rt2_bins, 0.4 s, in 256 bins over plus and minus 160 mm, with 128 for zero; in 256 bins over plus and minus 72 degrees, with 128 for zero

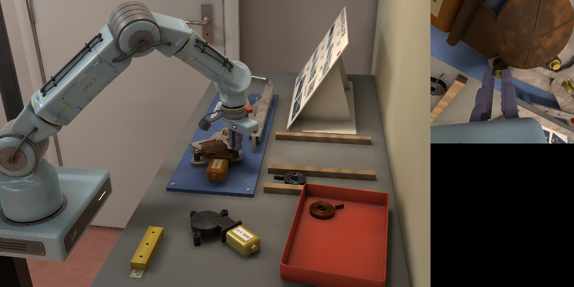R 534 284 53, 0 0 -100, -81 59 0, 12. Base. Camera 768 -1007 727, -19 87 -46, 98 20 -4

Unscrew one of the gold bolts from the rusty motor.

0 131 129 128 128 128 40 211 128 128 128
